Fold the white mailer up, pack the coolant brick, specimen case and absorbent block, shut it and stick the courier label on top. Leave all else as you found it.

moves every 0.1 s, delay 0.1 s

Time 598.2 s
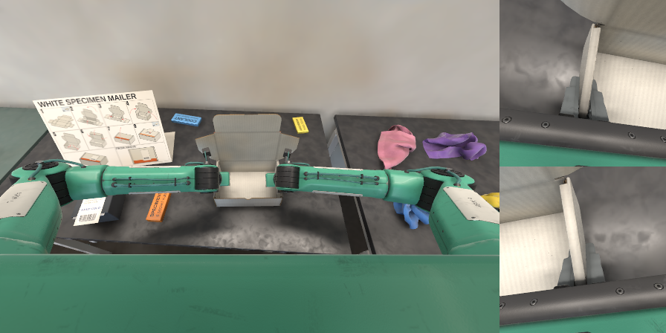C555 R525669350498588547600500503009e616605304 L467666349498586550600500504009e379600302 E500555

L503498499
L503498499
L503499499
L503501499
L503504498500500500509e503500502
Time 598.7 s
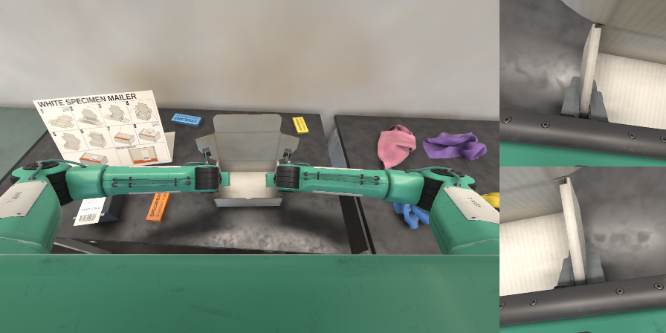C555 R525670350498588547600500503009e616605304 L467667349498586550600500504008e379600302 E500555

L503508498e503501502
L503512498
L502513498
L502514499
L502517499
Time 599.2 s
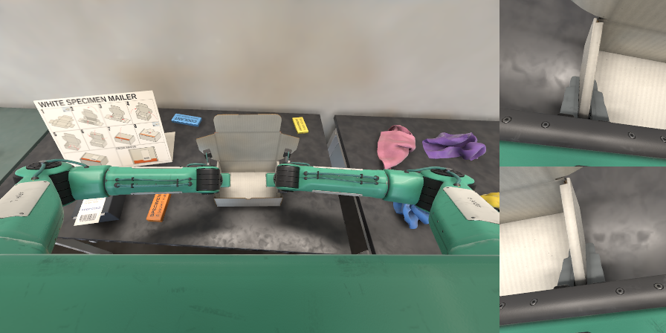C555 R525670350498589546600500503009e616605305 L467669349498587549600500504010e380600303 E500555

L502519500
L501522500
L501524500503500500510
hold
L501523501
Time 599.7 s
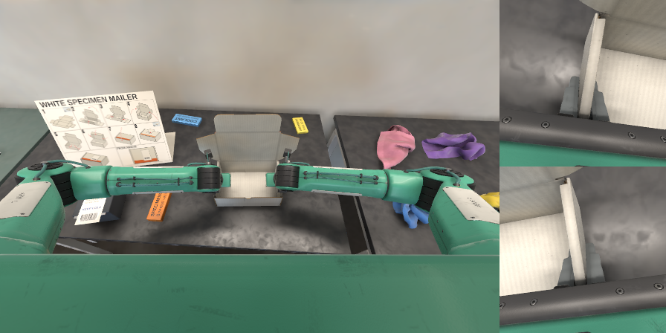C555 R525670351498589546600500503009e616605306 L467670350498588547600500504011e380601304 E500555

hold
L501522501504500500503
hold
L500521502506500501491
hold
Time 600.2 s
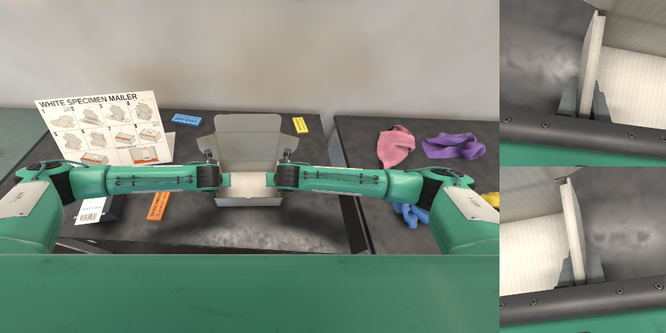C555 R525670351498589546600500503009e616605306 L467671349500589545600499503013e380600304 E500555

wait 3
L500514503
L500508503
L501501503
L501496503507500500488e500500500
L501495503
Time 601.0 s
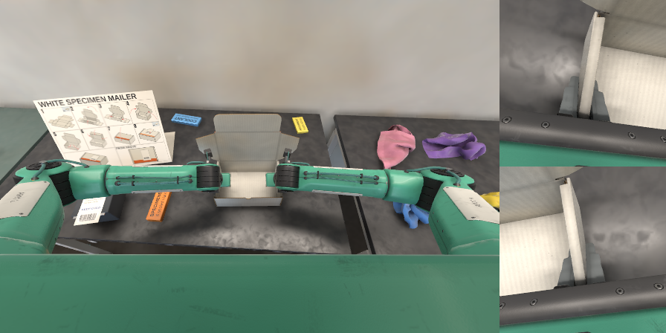C555 R525670350498589546600500503009e616605305 L467670349498589545600500503012e380600303 E500555

L502496502
hold
L502497501
L502497501
hold
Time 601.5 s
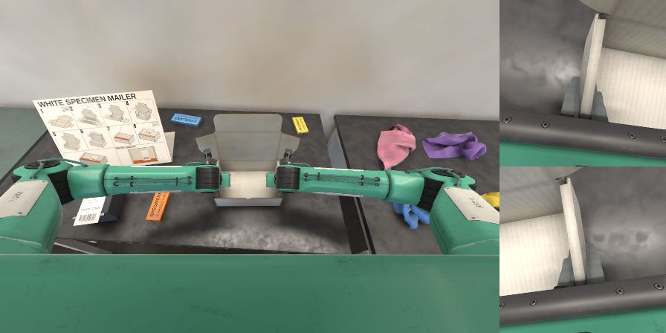C555 R525669350498587548600501502009e616605304 L467669349498588548600500503009e379599303 E500555

hold
L502501501503500500507
L502505501
L501507501
L501510501
L501513500
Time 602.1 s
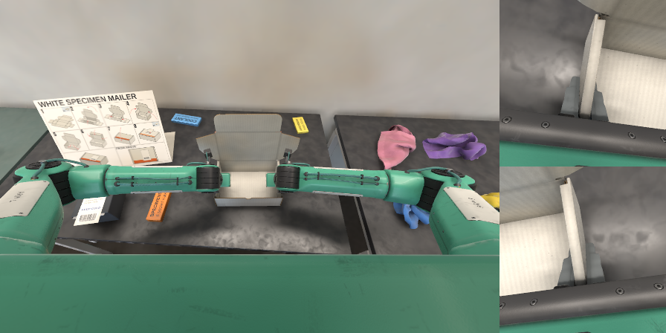C555 R526670350499588547600500502009e616605304 L467669349498588547600500503009e379600303 E500555

L501516500
L501519499
L501522499503500500510
hold
L501521500
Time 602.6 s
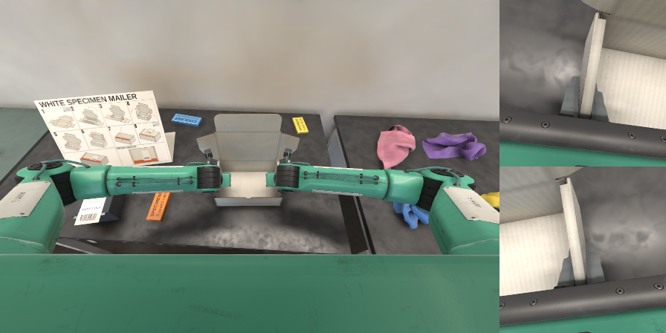C555 R526670351499589546600500502009e616605305 L467670350498588547600500503015e380601304 E500555

hold
L500520501506499501500
L499519501507499501491
L499519501507499502500
hold
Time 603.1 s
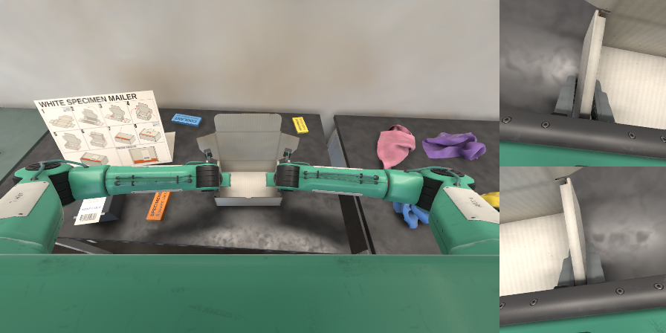C555 R525670351499589546600500502009e616605305 L467671350501589545600498503013e379600303 E500555

hold
hold
R500497504 L500504501e502503499
R500491506505500500515 L500491501507499501512
R501489505 L501487501
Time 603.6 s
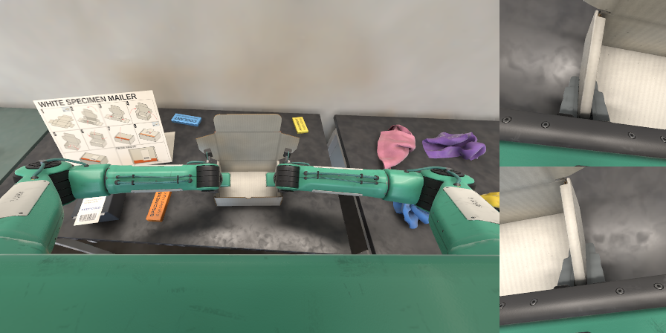C555 R525669351498588547600500503009e616605305 L467670349499589545600500503011e379600303 E500555

R500488498 L501487497
R500478487501500499500 L500478488503500500500
R500467479 L500466480e494489501
R500461477 L500460477e494486503
R500463479 L501463479e496489503
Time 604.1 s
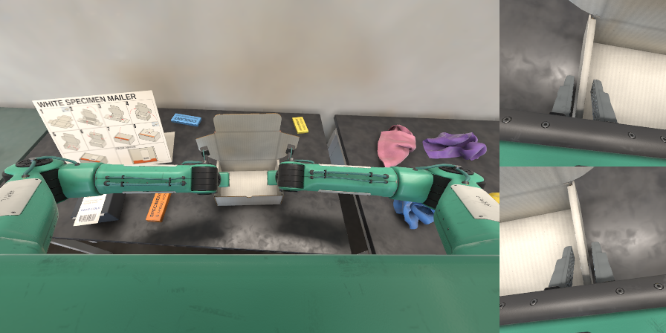C555 R526657345499587550600500503024e618602304 L467657343499587550600500503023e377597302 E500555

R500478487 L501478487e499494502
R500493495 L500493496
L500500499
hold
hold
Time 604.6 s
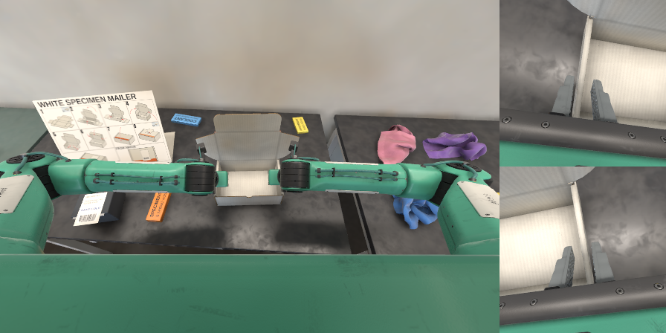C555 R526649341499587550600500503024e619599305 L467649338498587550600500503023e376594303 E500555

hold
hold
R501501498
L500500499
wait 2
R513479493497497500500 L476490502499503500500
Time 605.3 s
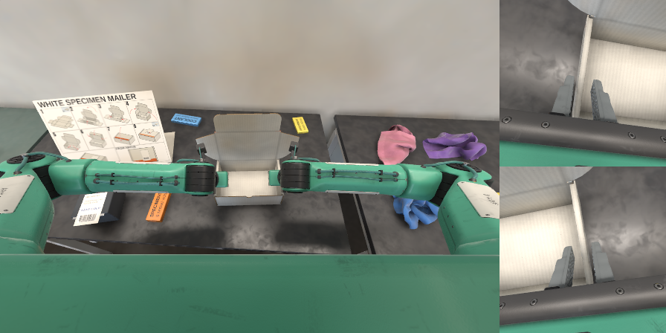C555 R526649341499587550600500503024e619600305 L467649338498587550600500503023e376594303 E500555

R527459487493493500500e532466491 L452480505497508500500
R532450484490491500500e537457487 L442475505495512500500
R531450483488489499500e533458485 L443476505494514500540
R531450485488488498500e531460483 L444477507494516501540
R532451486487488498500e527463481 L444477507493516502540
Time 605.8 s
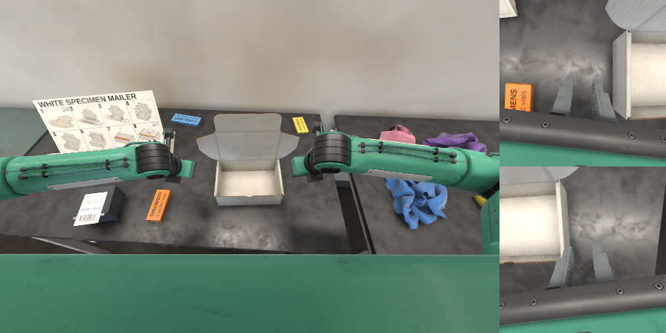C555 R540628334494593535598500518024e634584300 L442639341507590542599500484023e355578286 E500555

R533452485487488498500e524465479 L444476507493516502540
R534451484488488497500e521467479 L444476506494516502540
R535453482488488496500 L445477506494516503540
R537455482488488495500 L444477506494516504537
R540459481488488495500 L444477506494516504500
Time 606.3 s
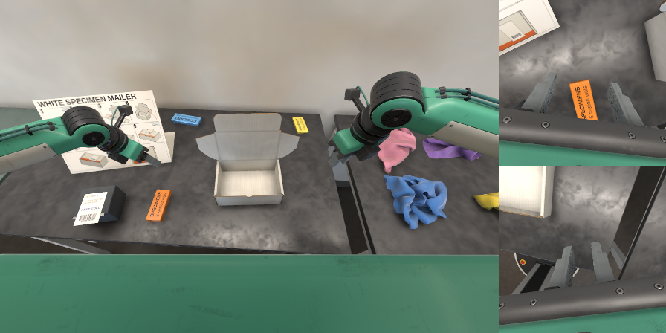C555 R559602327495599513592500540024e647565289 L411626344514595528589500455079e342562263 E500555

R543462480489489495500 L444477506494517504500
R546465479493493497500 L445476506495517505500
R544469479 L444477506495516505500
R528481485 L444477505496514505500
R510493494 L444476506497511504500
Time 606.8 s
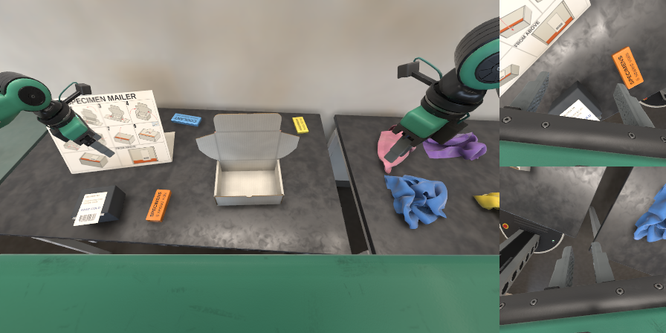C555 R581584317500600501586500551024e656556271 L380614348514598513572499431088e339558253 E500555

R501499500 L444478507498506503500
L448480507e499495499
L468487503e499496500
L489494499e499498501
hold
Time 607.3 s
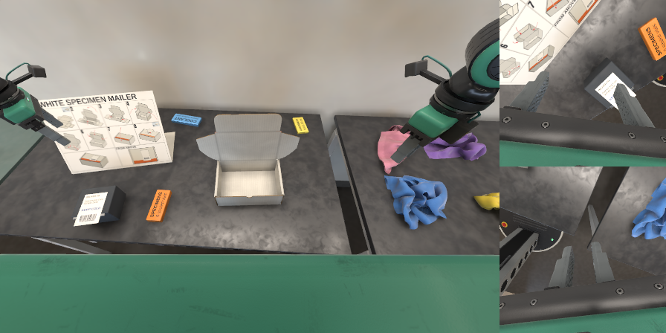C555 R582584316500600500586500551024e658556268 L357604350512599510566499425088e339556252 E500555

hold
hold
hold
L501499499
L501499500
hold
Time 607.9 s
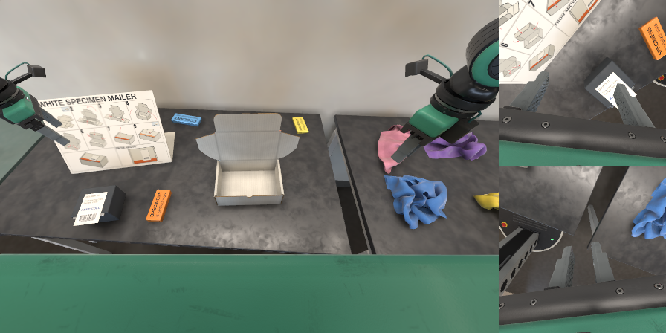C555 R582584316500600500586500551024e657556268 L357604350512599510566500425088e339556252 E500555

hold
hold
B500500497
B501500487
B502501473
B504501460
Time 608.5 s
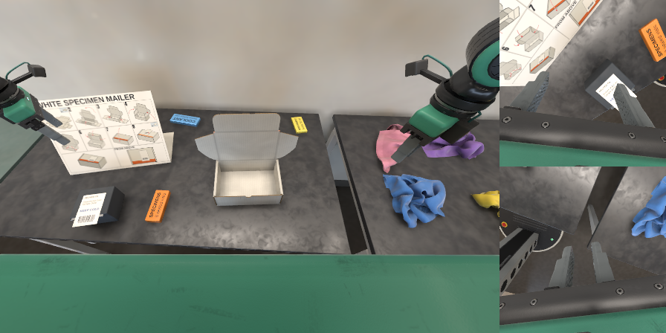C555 R582584316500600500586500551024e658556268 L357604351512599510566500425088e339556252 E500555

B505501449
R501500499 B505501439
B506501432
B506501428
L501498498 B506501427
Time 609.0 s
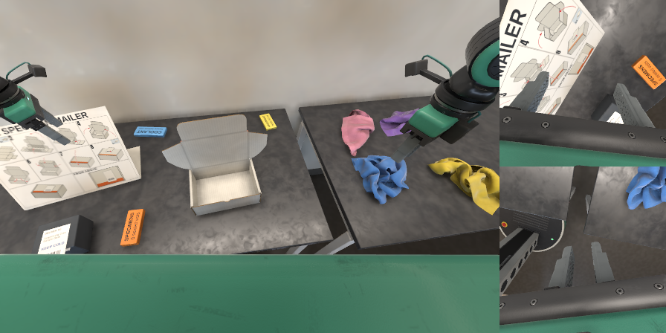C555 R582584316500600500586500551024e657556268 L357604351512599510566500425088e339556252 E500555

B506501428
B506501432
B505501440
B504501449
B503501460
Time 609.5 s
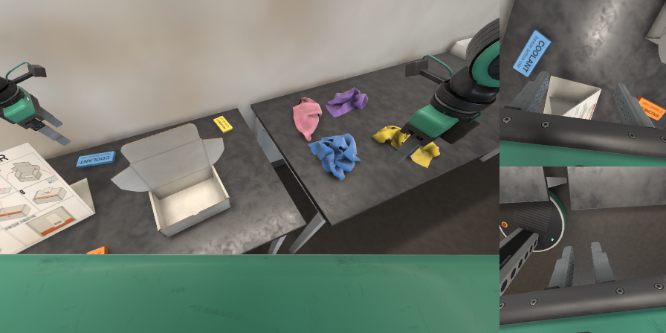C555 R582584316500600500586500551024e657556268 L357604350512599510566500425088e339556252 E500555

B502501473
B501501487
hold
hold
hold
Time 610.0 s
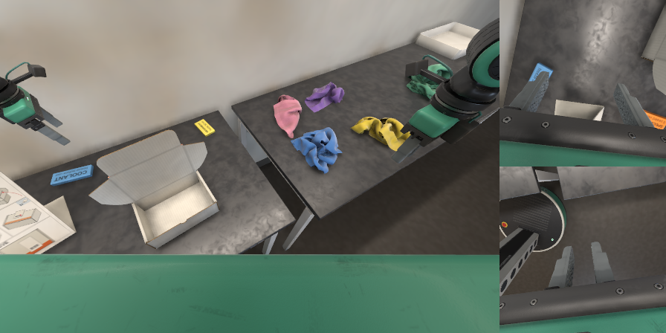C555 R582584316500600500586500551024e657556268 L357604350512599510566500425088e339556252 E500555

hold
L483516501499504501500
L464533503498508503500
L455540504497511504500
L455539504497512504500
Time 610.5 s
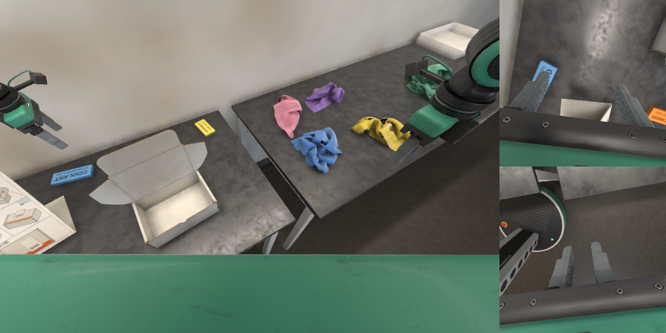C555 R582584316500600500586500551024e657556268 L349611351510599508562500422088e339557253 E500555

L457539503498512505500
L458538503498512505500
L457538503498513506500
L456539504498512505500
L457539504499508504500e511513527
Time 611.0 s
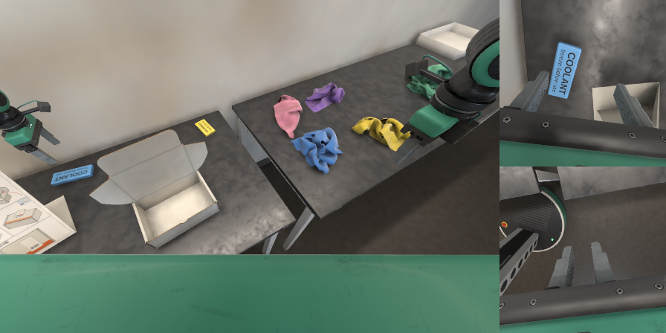C555 R582584316500600500586500551024e657556268 L325633353504600501543499410088e342562262 E500555

L460536504500505503500e513513528
L475520502
L492506500
hold
hold
